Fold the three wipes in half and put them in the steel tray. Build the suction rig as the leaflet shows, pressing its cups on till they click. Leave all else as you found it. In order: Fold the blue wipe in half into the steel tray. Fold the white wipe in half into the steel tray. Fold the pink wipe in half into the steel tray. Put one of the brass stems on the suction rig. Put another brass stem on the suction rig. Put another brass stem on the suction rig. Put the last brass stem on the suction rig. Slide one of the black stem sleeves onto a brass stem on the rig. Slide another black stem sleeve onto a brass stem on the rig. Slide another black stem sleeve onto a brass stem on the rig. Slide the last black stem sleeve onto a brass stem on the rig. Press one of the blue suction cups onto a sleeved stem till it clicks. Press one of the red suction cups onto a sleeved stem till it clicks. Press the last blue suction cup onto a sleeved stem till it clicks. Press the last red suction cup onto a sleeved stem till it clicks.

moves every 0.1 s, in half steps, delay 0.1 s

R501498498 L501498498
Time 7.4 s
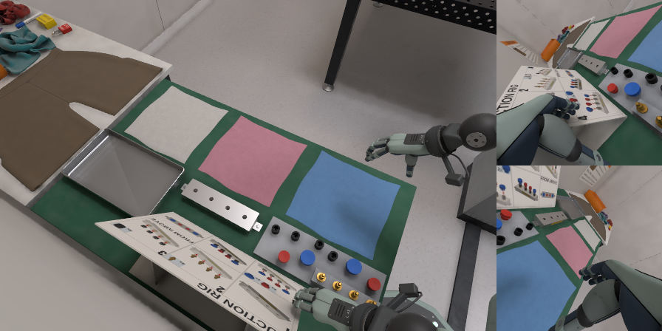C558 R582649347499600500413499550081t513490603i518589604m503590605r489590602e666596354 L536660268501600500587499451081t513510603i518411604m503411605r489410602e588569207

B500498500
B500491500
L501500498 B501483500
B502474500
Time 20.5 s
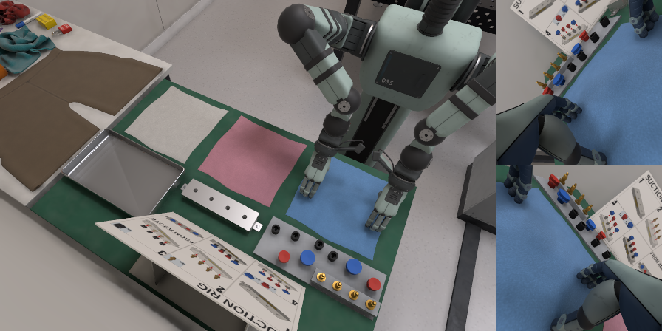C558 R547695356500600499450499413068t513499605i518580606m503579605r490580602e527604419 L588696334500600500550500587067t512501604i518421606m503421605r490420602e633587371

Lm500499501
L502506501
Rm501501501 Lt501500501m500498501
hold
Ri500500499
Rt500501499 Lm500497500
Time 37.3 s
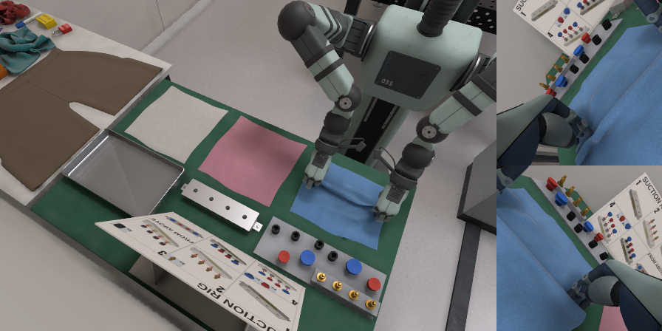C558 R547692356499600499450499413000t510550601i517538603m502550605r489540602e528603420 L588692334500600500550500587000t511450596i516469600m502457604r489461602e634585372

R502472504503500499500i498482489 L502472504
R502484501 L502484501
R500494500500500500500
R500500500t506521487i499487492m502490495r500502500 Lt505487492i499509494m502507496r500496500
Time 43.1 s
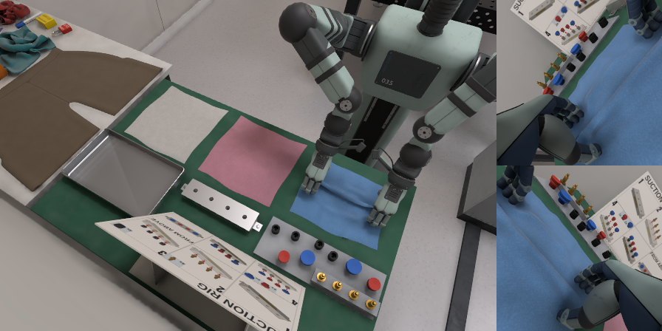C558 R547695357499600499450499413045t512511605i518568605m503568605r490568602e528604419 L589696335500600499550500587045t512490604i518432605m504432605r489432602e632587372

R502504504t500512500i500488500m500488500r500489500 Lt500488500i500511500m500512500r500511500
Rt500511500i500488500m500500499r500489500 Lt500498500i500511500r500511500
Rt500509500i500495500m500502500r500494500 L503502502t501486498i500506499m500505499r500503500
Rt500504500i500495500r500496500 Lt503470491i499514496m500509497r500502500
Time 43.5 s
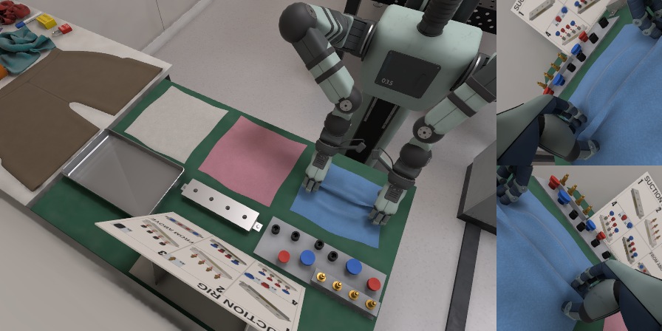C558 R547695357499600499450499413025t512522605i518555606m503564605r490555603e528603419 L588695335500600499550501587030t512485605i518445605m503440606r489445602e632587372

R502504504i500498499m500499500r500499500 Lt505458481i499520491m500513495r500501500
Rt502514495i499489497m500494499 Lt504466483i499519492m500512496r500504500
R502502504t503528488i499480493m500489498r500499500 L501500503t503478487i500516493m500510497r500506500
R502502504t506538478i499475489m501486496 L502502501t504478488i501517493
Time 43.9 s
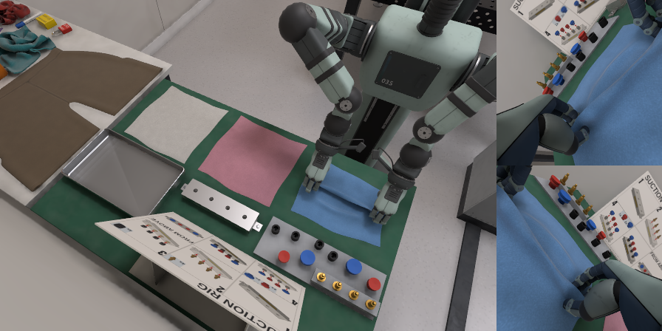C558 R547695357500600499450499413015t513529603i517550604m503564605r490553603e528603419 L589696335500600499550500587000t512463599i514452603m503450602r489447602e632587372

Rt504528483 Lt505479488m501507498r500504500
R502502501t504525485i499482491r500498500 Lt503481490i500516493r500504500
Rt504522488i500482493m500495499r500498500 Lt500486494i496513496m501506499r500504500
Rt504519490i500484494r500498500 Lt498492497i494509497m500504499
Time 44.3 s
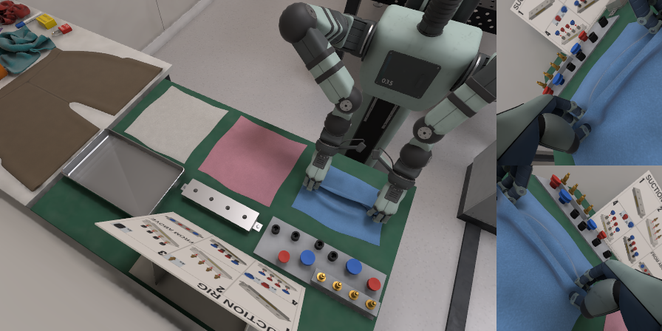C558 R548695357500600500450500413001t513538601i517548604m504555603r490551602e528604419 L589696335500600499550500587000t517462600i524453604m504451604r489453602e632587372

R500504500t503516492i500485494m499496499r500497500 L501504503t498497500i494506499m500503500r500503500
Rt503512495i500487495m500497499 Lt499499501i497505499r500503500
R501504503t501506498i499491497m500499500r500498500 L504504501t500501501i499504499m500502500
Rt500503500i498493499m500500501 L506504499t500502501
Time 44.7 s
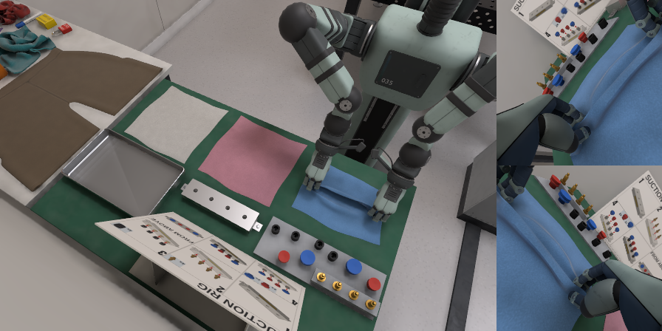C558 R547695357500600499450499413001t513537601i518547605m504555604r490548602e528604419 L588696335500600499550501587000t513464602i518453605m504452605r489456602e632587372

R501502503t501500501i500495499m500501501 Lt500503501i500503499m500501500
Rt501499501i500496499r500499500 Lt500503501i500502499
Rt501499501r500498500 L504502501t500503501i500501500
Rt501498501i500497499 Lt500503501r500501500
Rt501498501 Lm500499500
Ri500498500 Lt500503501
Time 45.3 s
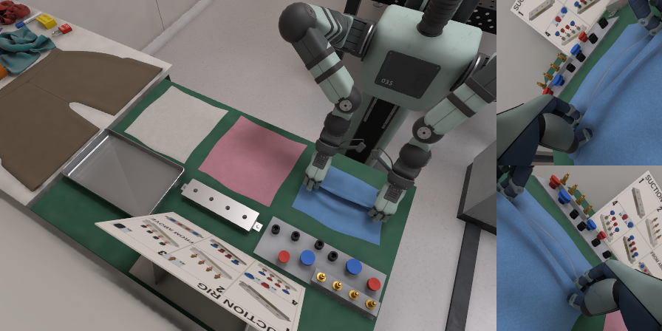C558 R547695357500600499450499413005t512534604i518546605m504555605r490546603e528603419 L588696335500600499550501587002t513468603i518454605m504453605r489458602e632587372

Rt500498501m500501501
hold
Rt500499500 L503504502i499500500m500500501
Rr500499500
Rm500499500
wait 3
Lt500502501
L506502502
hold
R502504504 Lt500501500
L503504502
hold
hold
Rt500502500i500497499 L503502502t500499500i500501500m500501500
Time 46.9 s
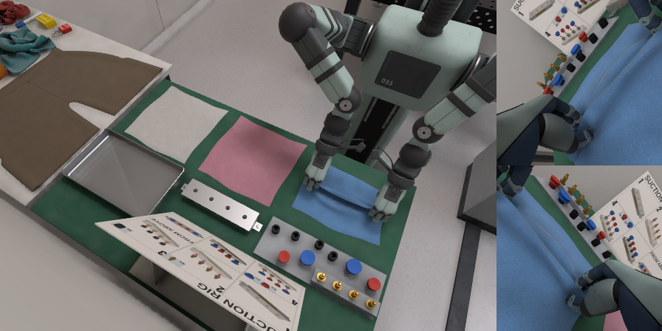C558 R547695357500600499450499413006t513532604i518546606m504555605r490545603e528603419 L588696335500600499550501587004t513470604i517454605m504452605r489458602e632587372

R502502504t501509497i499493497m500498499 L503500502t501493498i500504499m500502499
Rt502517493i499488495m500495498 Lt501486495i500508497m500504498
Rt503521490i499486494m500494498 Lt502483493i500510495m500505497
Rt503520491 Lt502486494i500510496m500504498
Ri498487494 Lt501487495i499509497
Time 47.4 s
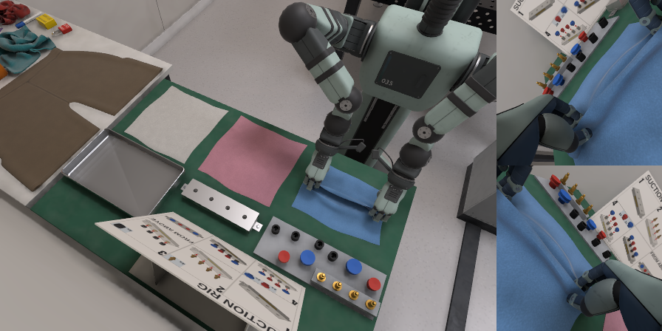C558 R547695357500600500450499413002t512535603i519544605m504553604r490545603e528603419 L588696335500600499550500587000t513466603i518455605m504454604r489458602e632587372

Rt503518492i496489495 Lm500503499
Rt503516493r500499500 Lt501488496i499508497
Rt504514494i500489496m500497499 Lt501490496r500501500
Rt504513495i500490496 Lt501492497i500507497m500503499
Rt504512495i500490496 Lt500494498i499505498
Rt504512496 Lt500496499i499504499m500502500
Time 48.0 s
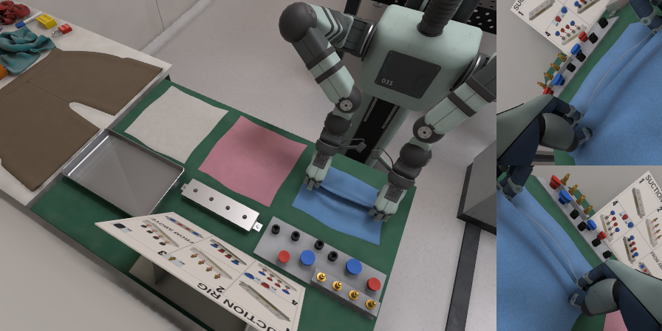C558 R548695357500600500450500413001t510535603i517544605m504553604r490544602e528603419 L588695335500600499550500587000t513467603i518455605m503454605r489459602e632587372

Rt504511496i500491496m500498499 Lt500497499m500501500
Rt503510497i500492497
R502500501t503509497m500499500 Lt500499500i500503499r500501500
R502496501t503508497i500493497 L503496499t500499500i500502499
R502490501 L502490501t499500500
R500482500t503507498i499493498r500499500 L502482501i500501499
R502476501500500500500 L503476502
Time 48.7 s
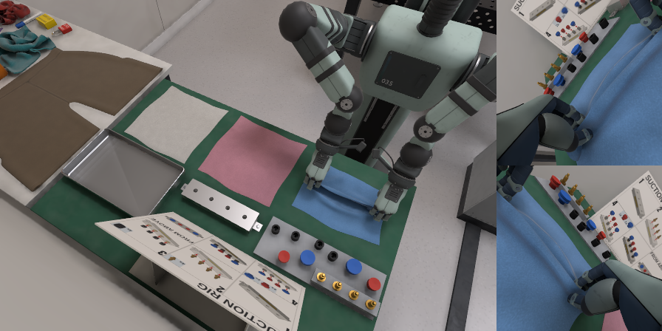C558 R548694357500600500450500413001t511535603i519544605m503554605r490544603e528603419 L588694335500600500550500587000t513468604i518456605m503454605r489460602e633586373

R502472501 L503472502t500500501m500499500
R502474501t502507498 L502474501
R502474501t502505498i499495498 L500474500t500498500m501500500
R502474501t502504499r500499500 L500474500502500501500m500501500
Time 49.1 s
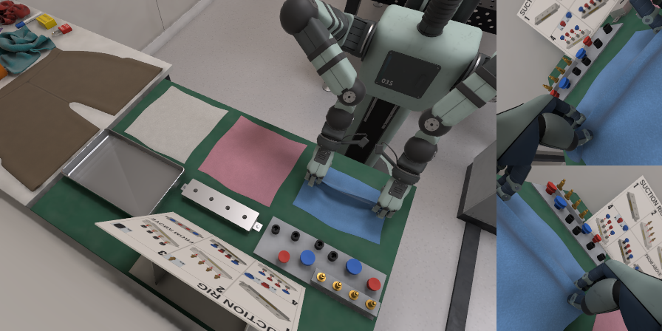C558 R548688357500600500450500413001t511535604i518544606m503553605r490543603e529600422 L589689335500600499550500587001t512469605i518456605m503454605r489460602e636583375

R502474501t502503499i500496498 L502474501t500499499
R502474501t502502500i500497499m500500501 L501474503
R501478503t502501500 L501478503
R499480502 L502480501i499501500
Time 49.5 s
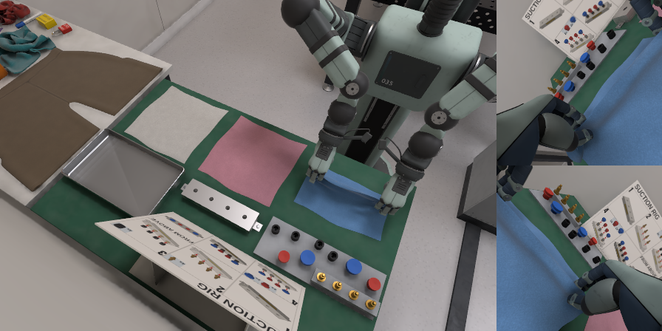C558 R548683357500600500450500413002t511534604i518544606m503553605r490543603e529597424 L588683335500600500550500587001t512468604i518456605m503454605r489460602e639580377

R500486500 L502484501
R503490499 L502488501
R502494501t502501500
R502496501
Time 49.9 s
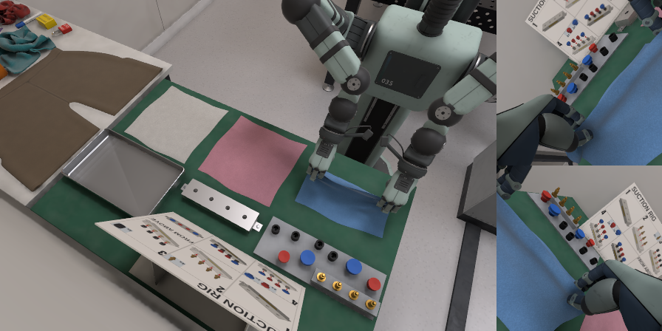C558 R547680357500600500450500413002t511534604i518544606m503553606r490542603e530595426 L588681335500600500550500587001t512469604i517456605m503455605r489460602e641578378

hold
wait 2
R502492501 L502492501
R502484501 L502482501
R501474503 L502472501
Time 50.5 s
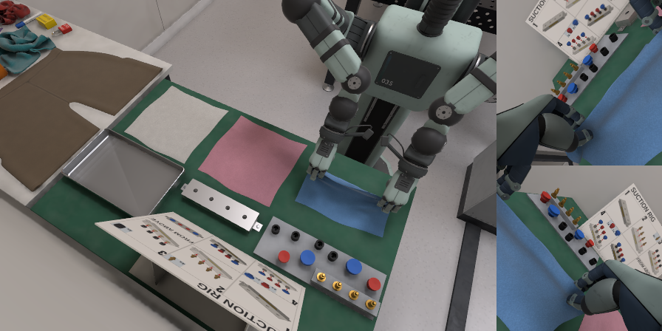C558 R547679357500600500450500413003t511533604i518544606m503553606r490542603e530595426 L589680335500600500550500587001t512469604i517456605m503455605r489460602e641578379

R501468503 L502466501
R502464501 L502464501
R502464501 L502464501
R502464501 L502464501
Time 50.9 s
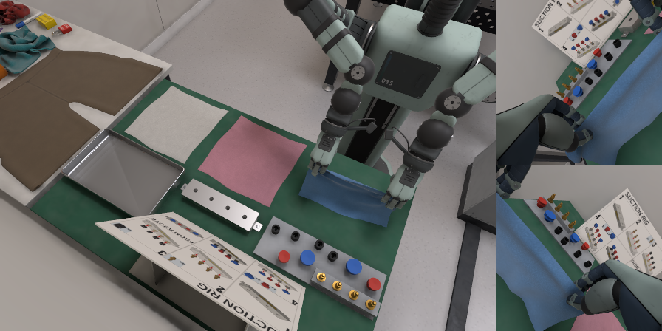C558 R547672357500600500450500413003t511533604i518544606m503553606r490542603e531592429 L589673335500600500550500587001t512469604i517456605m503455605r489460602e645575381

R502464501e501492510 L501464503
R502464501e501494510 L501464503
R502466501 L502466501
R502468501 L502468501
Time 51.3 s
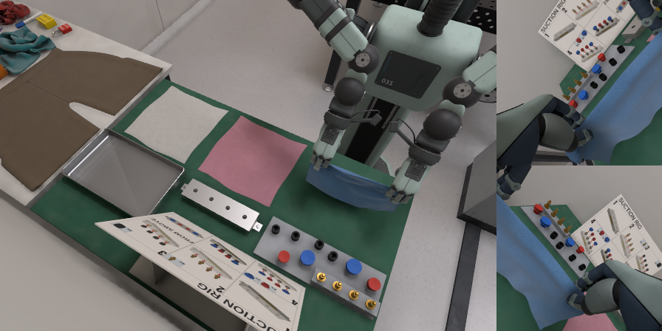C558 R547665357500600500450500413003t511533604i518544606m503553606r490542603e531589432 L588665335500600500550500587001t512469604i517456605m503455605r489460602e648573385

R502472501 L503472502
R502480501 L502478501
R502484501 L502484501
L502492501
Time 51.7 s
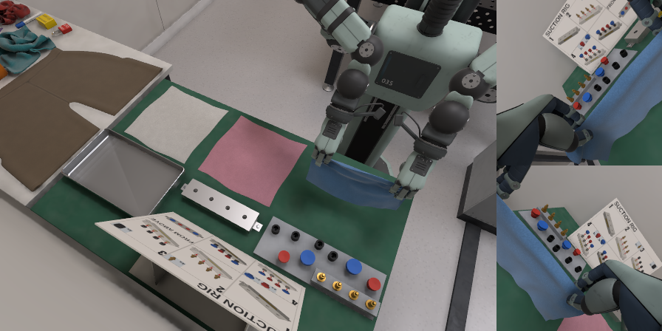C558 R547659357500600500450500413003t511533604i518544606m503553606r490542603e532587434 L588660335500600500550500587001t512469604i517456605m503455605r489460602e651571387

hold
R502498501
hold
hold
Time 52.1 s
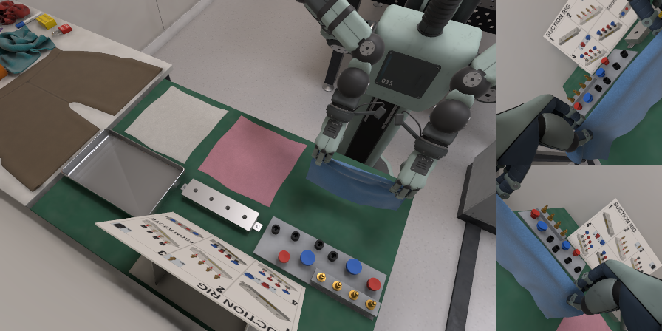C558 R547659357500600500450500413003t511533604i518544606m503553606r490542603e532587435 L588659335500600500550500587001t512469604i517456605m503455605r489460602e652571388

hold
hold
hold
hold
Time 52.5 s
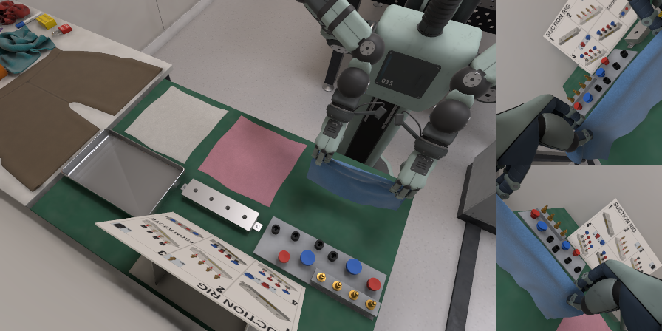C558 R547659357500600500450500413003t511533604i518544606m503553606r490542603e532587435 L589660335500600500550500587001t512469604i517456605m503455605r489460602e652571388

hold
hold
B500499500
B501494500
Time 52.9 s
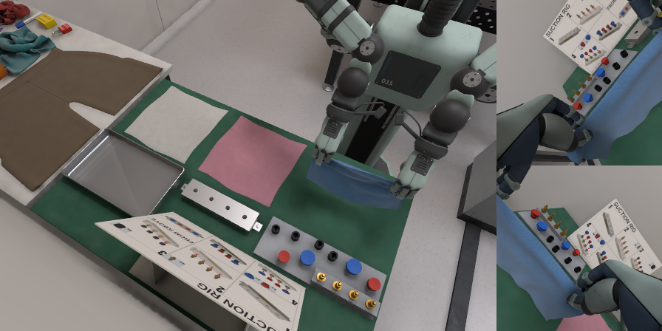C558 R547659357500600500450500413003t511533604i518544606m503553606r490542603e532587435 L588660335500600500550500587001t512469604i517456605m503455605r489460602e652571388

B502487500
B503480500
B504473500
B505466500
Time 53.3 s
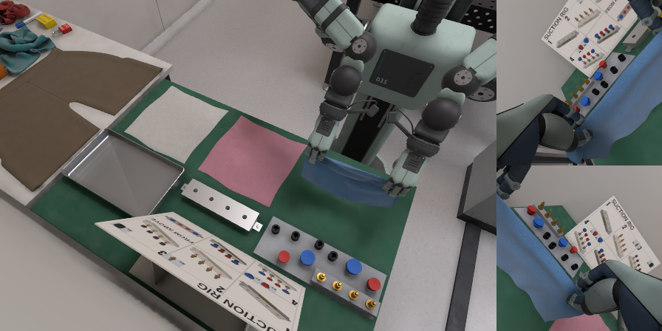C558 R542659359500600500450500413003t511533604i518544606m503553606r490542603e528587437 L583660337500600500550500587001t512469604i517456605m503455605r489460602e647571389

B505460499
B506454499
B507449500
B508445500
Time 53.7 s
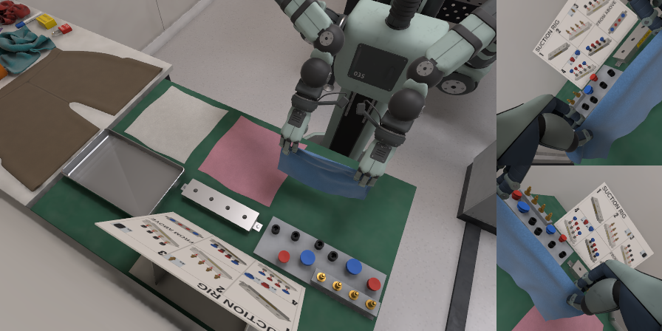C558 R525659366500600500450500413003t511533604i518544606m503553606r490542603e512587443 L566660344500600500550500587001t512469604i517456605m503455605r489460602e631571396

B508441499
B509437499
B510434499
B510433500
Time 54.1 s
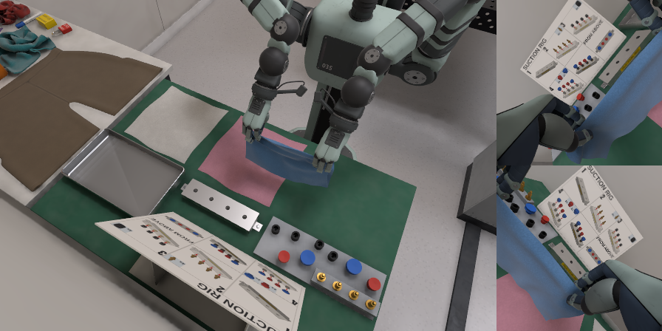C558 R500659376500600500450500413003t511533604i518544606m503553606r490542603e488587453 L541660355500600500550500586001t512469604i517456605m503455605r489460602e607571405

B510431500
B509431499
B509431499
B509433499
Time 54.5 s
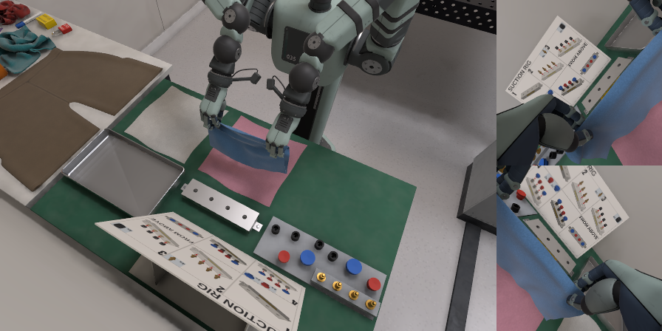C558 R471659388500600500450500413003t511533604i518544606m503553606r490542603e460587465 L512660366500600500550500586001t512469604i517456605m503455605r489460602e579571417

B509435499
B509438500
B509441500
B508445500
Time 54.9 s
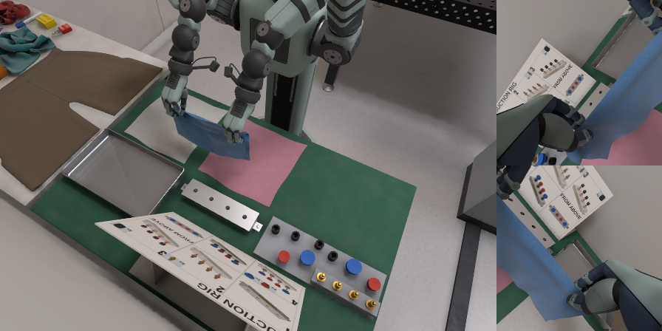C558 R445659399500600500450500414003t511533604i518544606m503553606r490542603e433587476 L486659377500600500551500586001t512469604i517456605m503455605r489460602e552571428

B507450499
B506455499
L504498501 B505461500
B505467500
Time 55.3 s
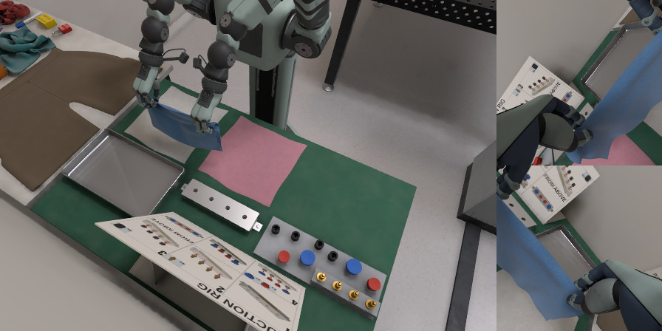C558 R424659407501600500450500414003t511533604i518544606m503553606r490542603e412587484 L465660385500600500551500586001t512469604i517456605m503455605r489460602e531571436

B504474500
B503481500
B502488500
B501494500
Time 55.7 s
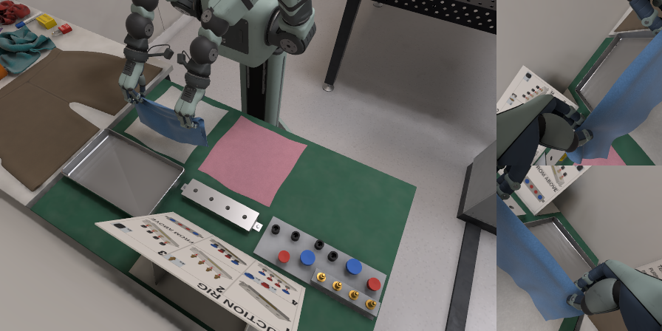C558 R415659411501600500450500414003t511533604i518544606m503553606r490542603e401587489 L455660389500600500551500586001t512469604i517456605m503455605r489460602e520571441

hold
hold
hold
hold
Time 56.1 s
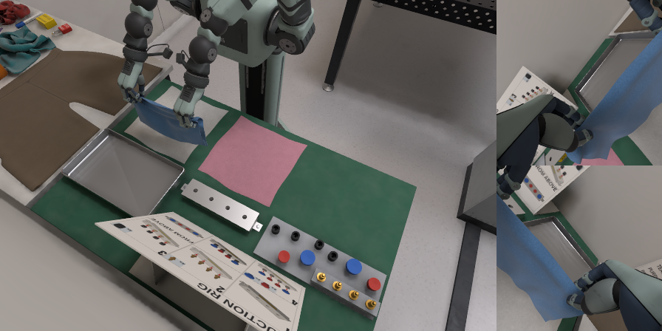C558 R415659411500600500450500414003t511533604i518544606m503553606r490542603e400587489 L455659389500600500551500586001t512469604i517456605m503455605r489460602e519571441

hold
hold
hold
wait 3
R493502503 L492502502
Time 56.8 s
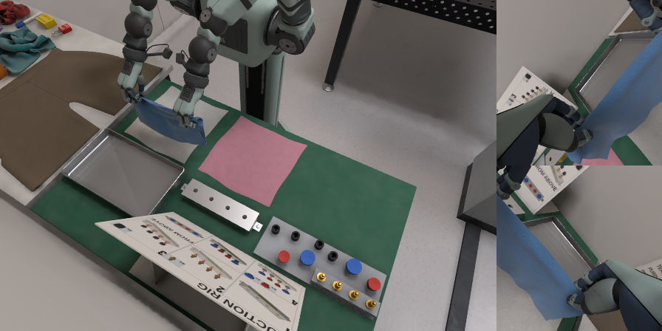C558 R414659411500600500450500414003t511533604i518544606m503553606r490542603e400587490 L455660389500600500551500586001t512469604i517456605m503455605r489460602e519571441

R483508501 L483508501
R471514500 L471514500
R463516498 L462516499
R460514495 L461516498500498500500
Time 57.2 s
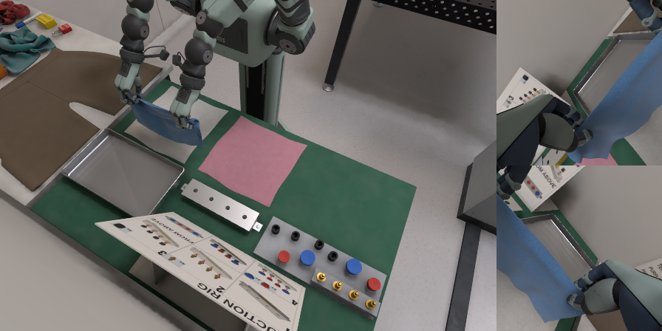C558 R411661411500600500450500414003t511533604i518544606m503553606r490542603e398588490 L451661389500600500551500586001t512469604i517456605m503455605r489460602e515573440

R463514495 L464516496
R467514493 L467516493
R469514489 L468514491499500502500
R474514485500498500500 L473512487
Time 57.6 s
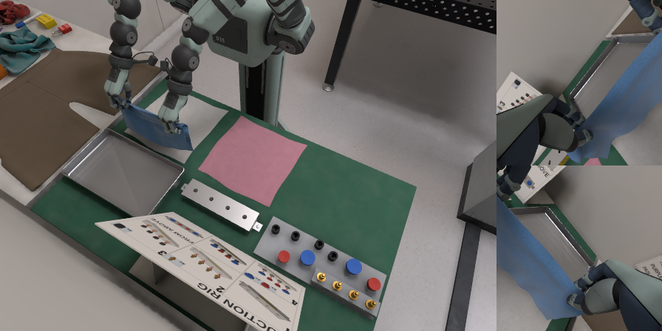C558 R402664410500600500450500414003t511533604i518544606m503553606r490542603e394592491 L443665388500600500550500587001t512469604i517456605m503455605r489460602e507576438

R476512482 L476512482
R480510480 L481512478
R485510476 L485510476
R485508471 L485508471
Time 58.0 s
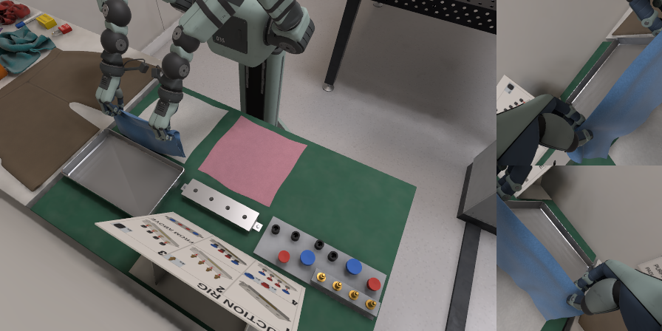C558 R396667406500600500450501413003t511533604i518544606m503553606r490542603e392594489 L437668384500600500550500587001t512469604i517456605m503455605r489460602e501580435

R485508469 L485508469
R483506467497500501500 L483506467
R483506465 L481506466
R484506466 L481506466
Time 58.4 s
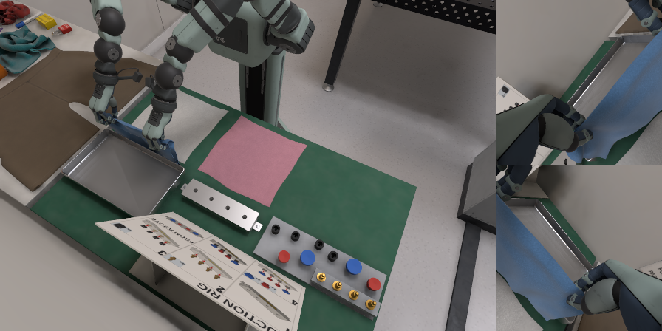C558 R392669399500600500450500413003t511533604i518544606m503553606r490542603e393597484 L433670377500600500550500587001t512469604i517456605m503455605r489460602e498585431

R483506467500500500500 L483508467
R483506467 L485508469
R485510471 L484510470
R487514472 L484514473
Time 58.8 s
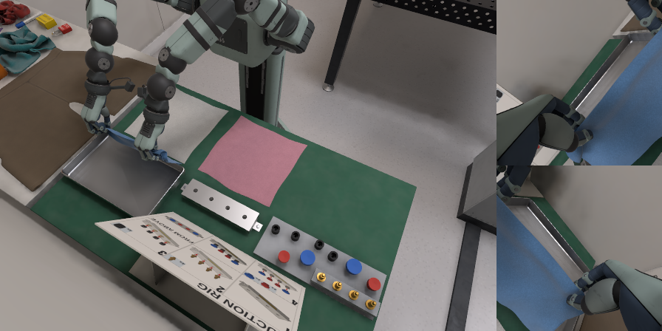C558 R387671391500600500450500413003t511533604i518544606m503553606r490542603e395600478 L429672369500600500550500587001t512469604i517456605m503455605r489460602e494590427

R486518474 L488518475
R488522475 L489522476
R489526476 L489526476
R488528478 L488528478
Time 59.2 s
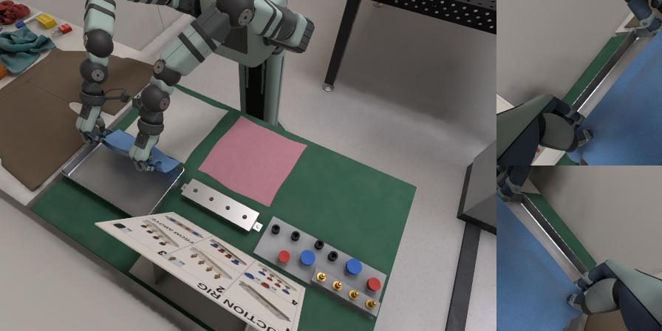C558 R384675385500600500450500413003t511533604i518544606m503553606r490542603e396604473 L425676363500600500550500587001t512469604i517456605m503455605r489460602e490596423

R488528478 L488528478
R488526478 L488526478
R490528479 L490526479500498500500
R490528479 L490526479
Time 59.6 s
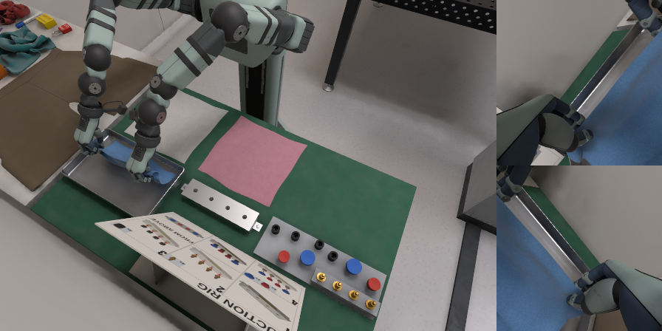C558 R381682380500600500450500413003t511533604i518544606m503553606r490542603e397610468 L422682358500600500550500587001t512469604i517456605m503455605r489460602e487604420

R488526478 L488526478
R489524476 L488526478
R489522476 L489524476
R488520478 L491520477
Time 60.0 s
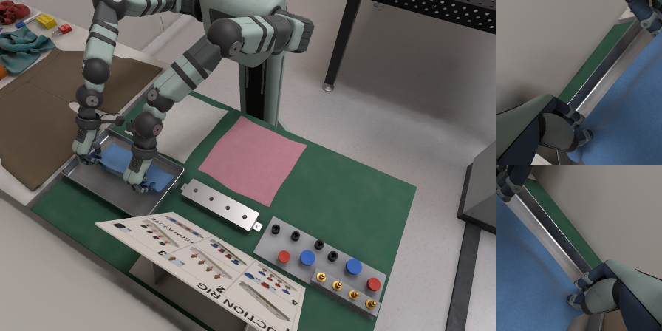C558 R378688375500600500450500413003t511533604i518544606m503553606r490542603e400616462 L419689353501600500550500587001t512469604i517456605m503455605r489460602e484613417

R489516481 L490516482
R493512486 L493510486499500502500
R497506491498500499500 L497506491
R499502497
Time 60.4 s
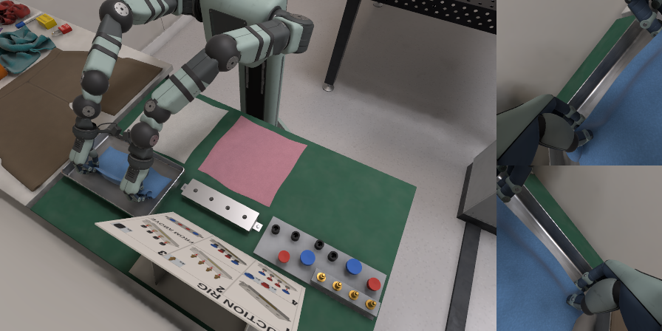C558 R375692370499600500450500413003t511533604i518544606m503553606r490542603e403622458 L416693348500600500550500587001t512469604i517456605m503455605r489460602e482622415

L503500502
hold
hold
R500498500t502500500i500499500m500501500r500501500 L503500499t500501500i501499500m500498500r500499500
Rt502494501i500506501m500504500r499508500 L501498498t500506501i501493501m500493501r500492501
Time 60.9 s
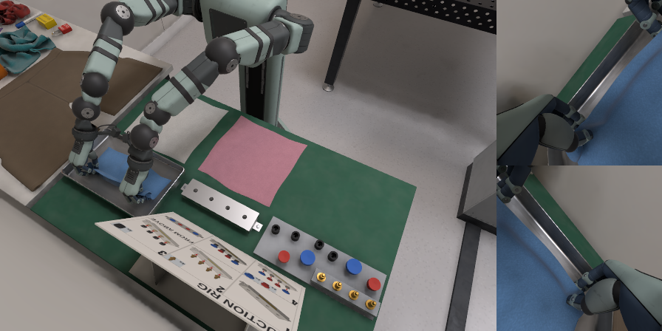C558 R375692369500600499450499413003t511533604i518544606m503553606r490542603e403623457 L416693347500600499550500587001t512469604i517456605m503455605r489460602e481623415

R499500497t501487500i500516501m500507500r500515501 L499498497t500511501i500486501m500487501r500484501
R498498496t501486500i500516500m500507500r500518500 L499498494t500512500i500485500m500487500r500483500
R498498496i500513499r500512499 L499498494r501489499
R499498494i500505499r500506499 L498498496r501492499
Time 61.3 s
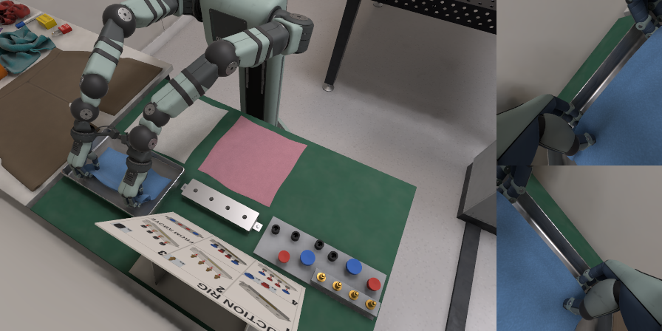C558 R374692368500600499450499413021t512524605i518555607m503559606r489555603e404624456 L415693346500600499550501587020t512477605i518445606m503444606r489447603e481625415

R499498494i500502499 L499496494
R497496493500500500500 L501498496r500497500
R496496495 L501496496
R498494496 L501494496
